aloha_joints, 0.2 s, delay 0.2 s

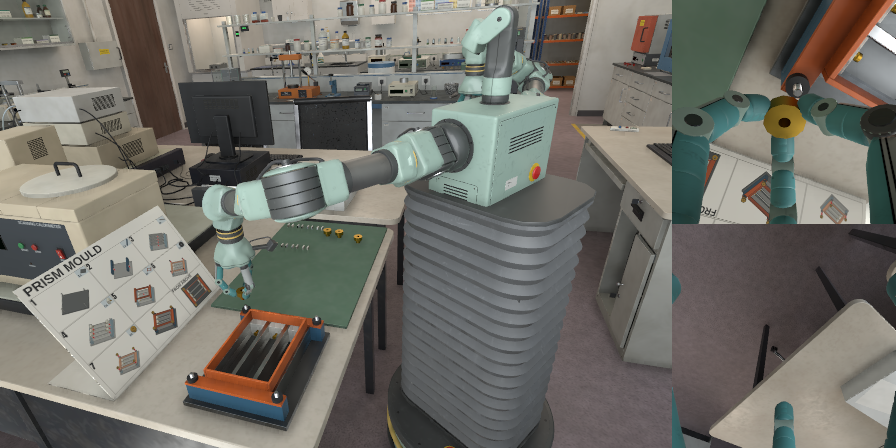R joints 107 66 -65 134 -114 147 153, 284 -299 373, 0 0 -100, 72 70 0, 142, tips 0 -82 147, 71 41 147, -71 41 147. L joints 55 99 -75 99 -112 83 161, 290 607 115, 1 0 -100, -100 -5 -1, 21, tips 0 19 145, 16 -10 146, -15 -10 146. Torso joints 350. Base. Camera -518 907 692, 72 -54 -44, -62 -78 -6
[0.965, 1.719, -1.306, 1.735, -1.953, 1.443, 2.803, 0.15, 0.000, 0.019, 0.145, 0.016, -0.010, 0.146, -0.015, -0.010, 0.146, 1.866, 1.150, -1.129, 2.344, -1.990, 2.572, 2.677, 1.00, 0.000, -0.082, 0.147, 0.071, 0.041, 0.147, -0.071, 0.041, 0.147, 0.350, 0.000, 0.000, 0.000]

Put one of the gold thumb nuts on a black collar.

[0.970, 1.746, -1.347, 1.755, -1.934, 1.397, 2.881, 0.15, 0.000, -0.010, 0.127, -0.019, 0.012, 0.116, 0.020, 0.012, 0.116, 1.866, 1.150, -1.129, 2.344, -1.991, 2.572, 2.677, 1.00, 0.000, -0.082, 0.147, 0.071, 0.041, 0.147, -0.071, 0.041, 0.147, 0.350, 0.000, 0.000, 0.000]
